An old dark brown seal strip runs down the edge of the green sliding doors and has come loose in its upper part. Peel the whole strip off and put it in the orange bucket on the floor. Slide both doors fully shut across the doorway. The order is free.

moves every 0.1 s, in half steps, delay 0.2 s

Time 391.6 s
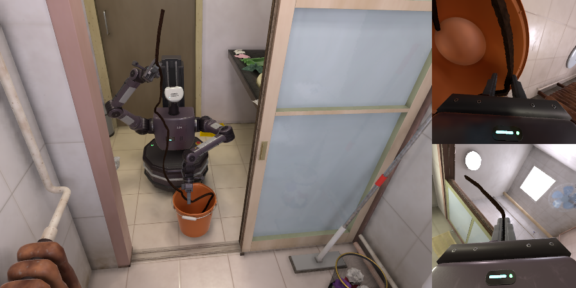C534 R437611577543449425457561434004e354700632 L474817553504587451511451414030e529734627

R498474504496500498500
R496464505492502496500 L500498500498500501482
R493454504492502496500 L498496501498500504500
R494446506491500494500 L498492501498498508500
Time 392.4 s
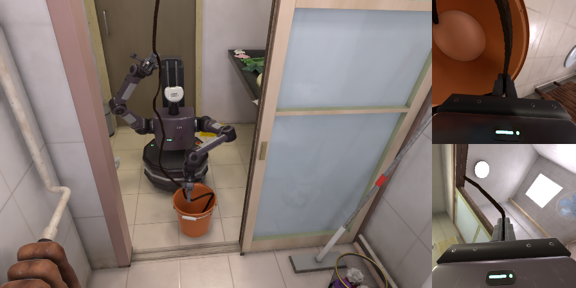C534 R435594578539440430459557429004e361695635 L473814553496586449519450415005e534735630

R493444507489500495500 L491466501494494533500
R493446507491502494500 L491464501493492536500
R494446509491502494500 L491466501492492534500e541516535
R493446507489500495500 L491466501494492533500
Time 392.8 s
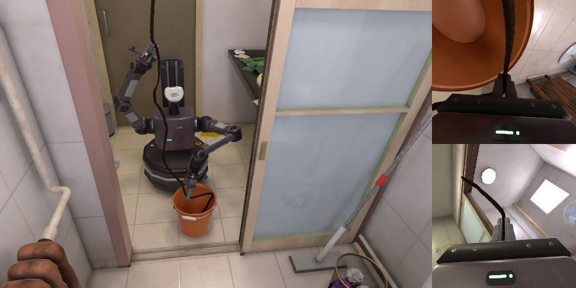C534 R434582579536434434460554425004e369691637 L471807553478579444536453419005e545739638

R492450506489500495500 L493468500494494531500
R493460504492500496500 L496472501494496526500
R496472505495500496500 L497480502495496518500
R496482505 L497486499498498511500
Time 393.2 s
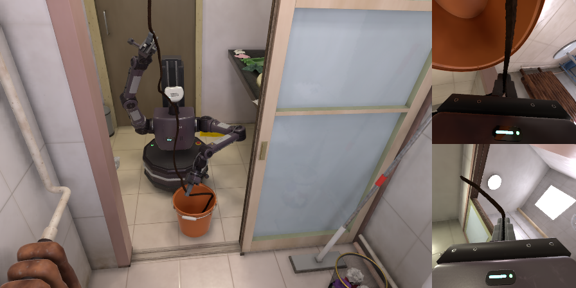C534 R433572580533429438462550422004e378688641 L470801553463570439550459424005e552743645

R497490502498500497500 L497492499499500506500
R497496502497500499500
hold
hold
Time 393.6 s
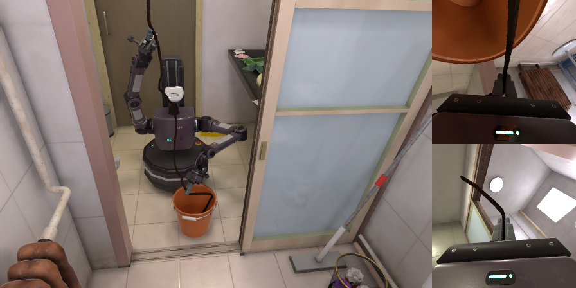C534 R432569581532428439462549422004e381687642 L470799553460567437553461425005e553744646

hold
hold
hold
hold
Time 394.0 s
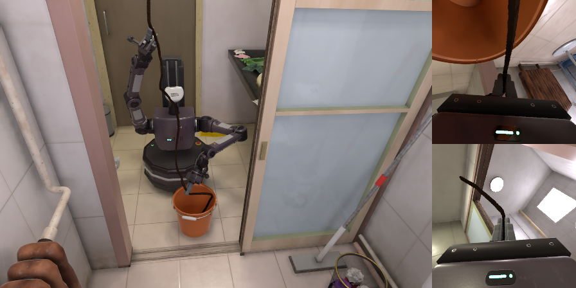C534 R432569581532428439462549422004e381687642 L470799553460567437553461425005e553744646

hold
hold
hold
hold
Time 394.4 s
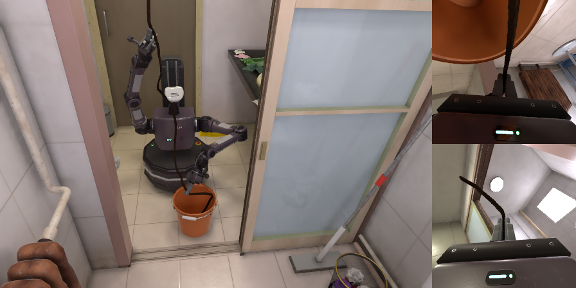C534 R432569581532428439462549422004e381687642 L470799553460567437553461425005e553744646

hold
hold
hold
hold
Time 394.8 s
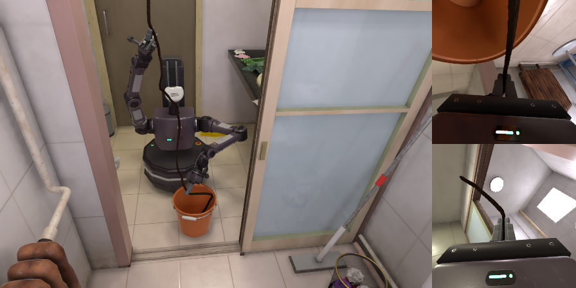C534 R432569581532428439462549422004e381687642 L470799553460567437553461425005e553744646

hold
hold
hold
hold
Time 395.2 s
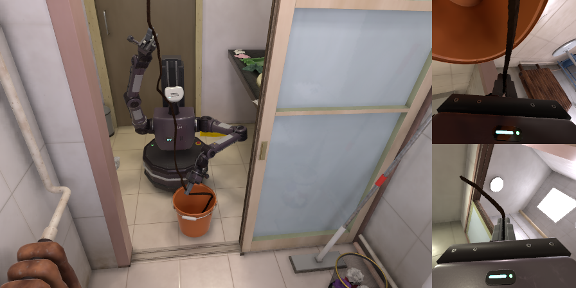C534 R432569581532428439462549422004e381687642 L470799553460567437553461425005e553744646

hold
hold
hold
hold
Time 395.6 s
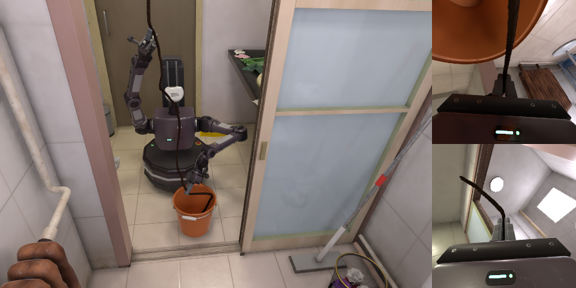C534 R432569581532428439462549422004e381687642 L470799553460567437553461425005e553744646

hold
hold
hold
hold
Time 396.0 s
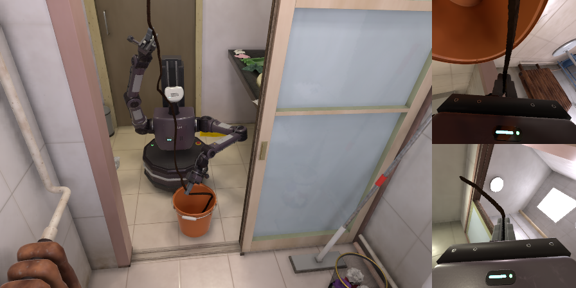C534 R432569581532428439462549422004e381687642 L470799553460567437553461425005e553744646

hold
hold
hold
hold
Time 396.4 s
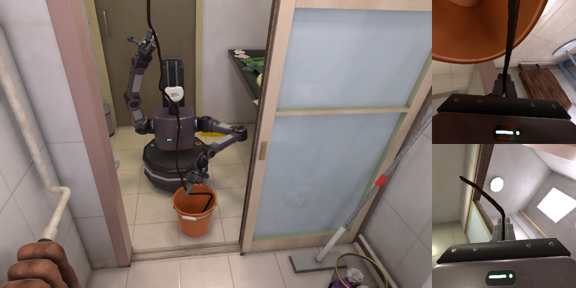C534 R432569581532428439462549422004e381687642 L470799553460567437553461425005e553744646

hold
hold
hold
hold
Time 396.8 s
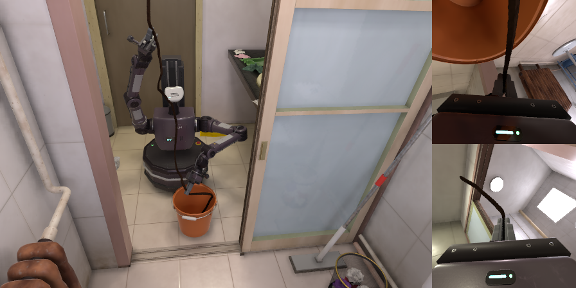C534 R432569581532428439462549422004e381687642 L470799553460567437553461425005e553744646

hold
L498500501500502500500
L498502504500506500500
L496506505499512498500
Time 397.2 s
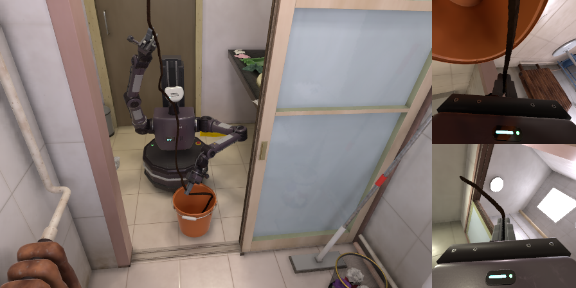C534 R432569581532428439462549422004e381687642 L469799553460567438552461424005e553744646

L493508507499516498500
L491510508499520498500
L492510510498524497500
L492512510498526497500
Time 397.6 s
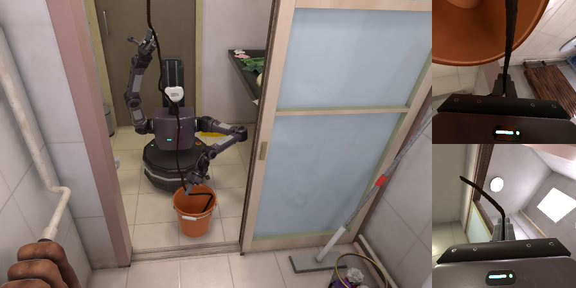C534 R432569581532428439462549422004e381687642 L468801555453567442543460419005e554745647

L491512511498526497500
L491512511498526497500e499496498
L491510511498526497500
L492510510498526497500
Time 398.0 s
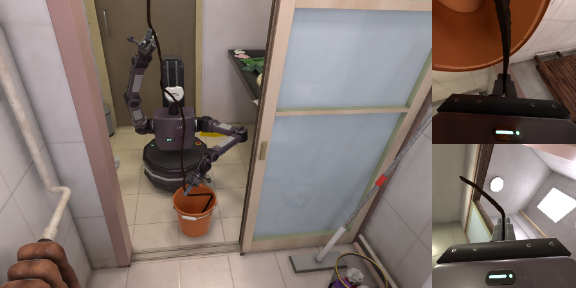C534 R432569581532428439462549422004e381687642 L466804557445568451525458413005e554746647

L492514513501526497500
L492514513501526497500
L492512513498526497500
L492512510498526497500
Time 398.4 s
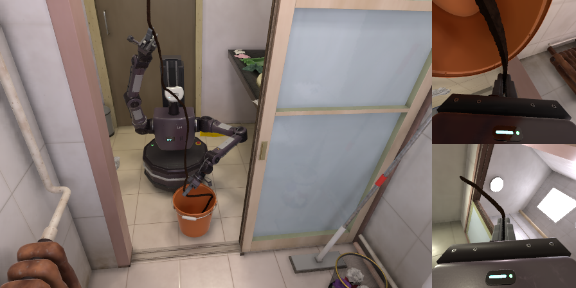C534 R432569581532428439462549422004e381687642 L465807559438569463506457410005e553746645

L492512510498526497500
L493512512498524497500
L493512512498524497500
L493510512499522498500
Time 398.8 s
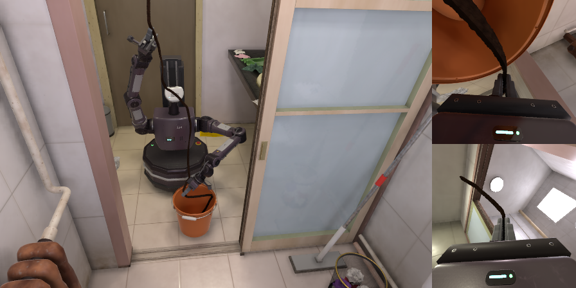C534 R432569581532428439462549422004e381687642 L463810562433570474488455411005e551746643

L494508509499520498500
L497506507499514498500
L498502504499508498500
hold
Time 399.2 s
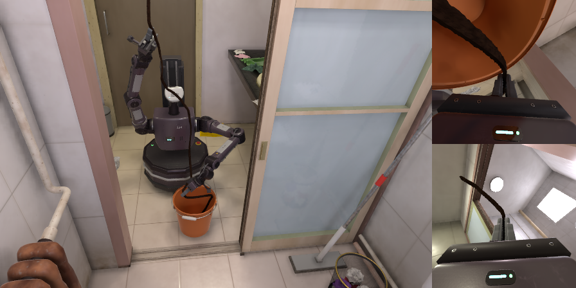C534 R432569581532428439462549422004e381687642 L462812564431570483475455415005e549745640

hold
hold
hold
L500500500500502500500
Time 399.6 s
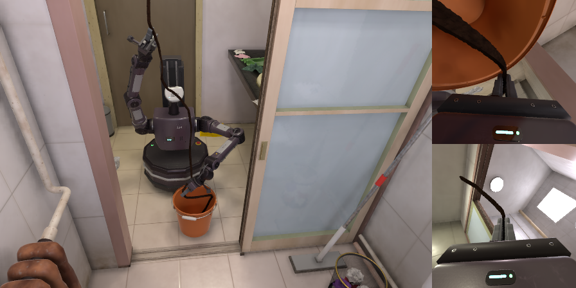C534 R432569581532428439462549422004e381687642 L462812564431570484473455415005e548745640

hold
hold
hold
hold
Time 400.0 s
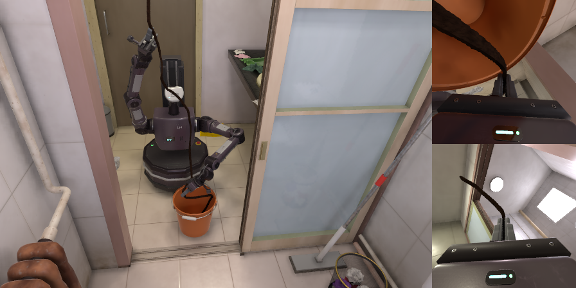C534 R432569581532428439462549422004e381687642 L462813564431570485473455415005e548745640

L498498501
hold
hold
hold
hold
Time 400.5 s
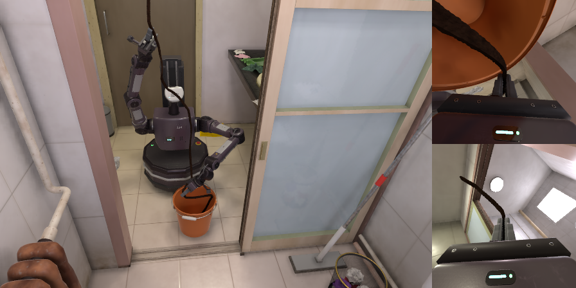C534 R432569581532428439462549422004e381687642 L462813564431570485473455415005e548745640

L500498500500500500514
hold
hold
hold
hold
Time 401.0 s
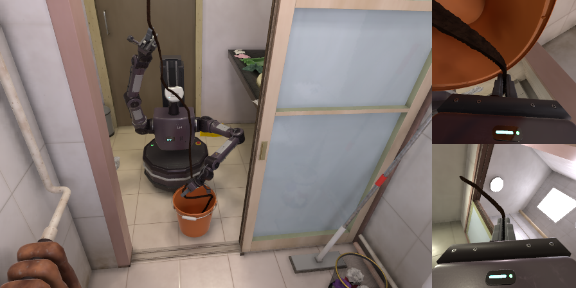C534 R432569581532428439462549422004e381687642 L462813564431570485473455415006e548745640

hold
L499498498499500498524
L498496497
L497494495500500500511
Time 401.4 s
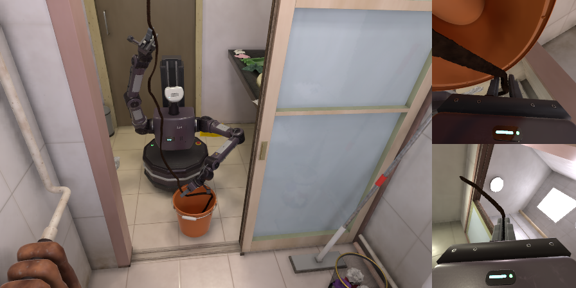C534 R432569581532428439462549422004e381687642 L462812563431571485473455415033e548745640

L496492491
L495492489
L495492489
L496492491
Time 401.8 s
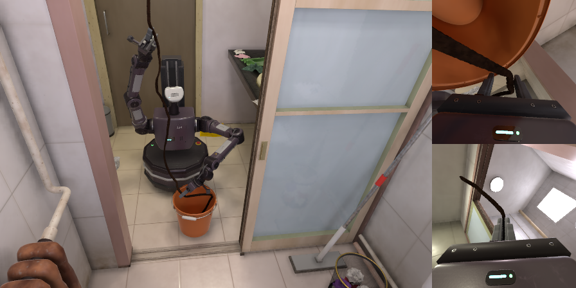C534 R432569581532428439462549422004e381687642 L461811561431571485473455415044e546745638

L497494492
L498496494
hold
hold
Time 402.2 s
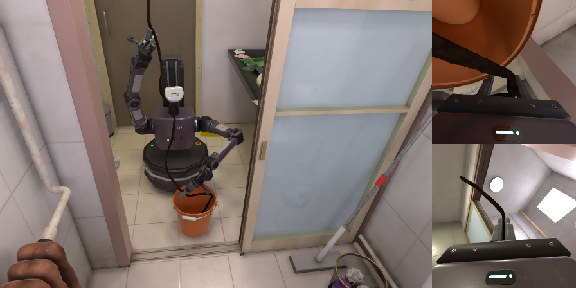C534 R432569581532428439462549422004e381687642 L461810559431571485473455415044e545744637

hold
hold
hold
hold
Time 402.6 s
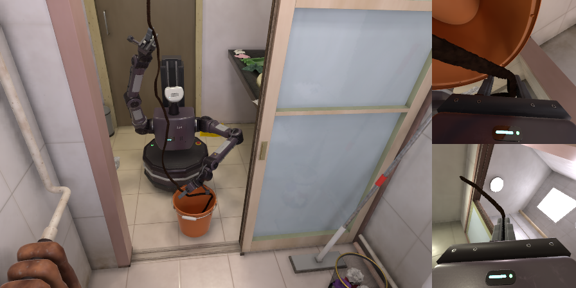C534 R432569581532428439462549422004e381687642 L461810559431571485473455415044e545744637

hold
hold
hold
hold
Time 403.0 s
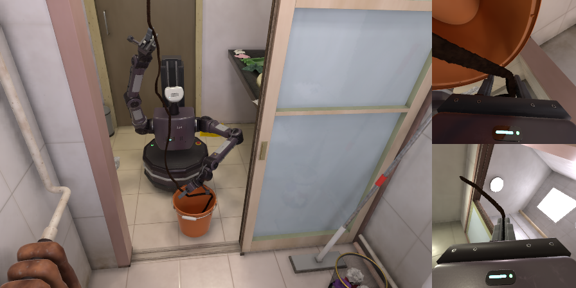C534 R432569581532428439462549422004e381687642 L461810559431571485473455415044e545744637

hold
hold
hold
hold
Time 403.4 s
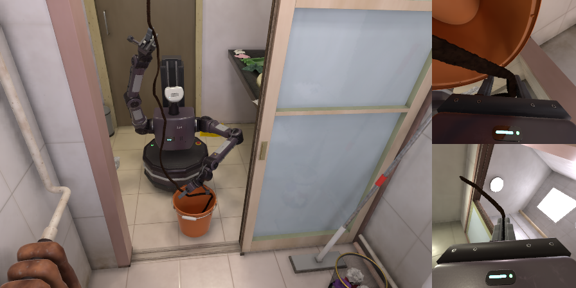C534 R432569581532428439462549422004e381687642 L461810559431571485473455415044e545744637

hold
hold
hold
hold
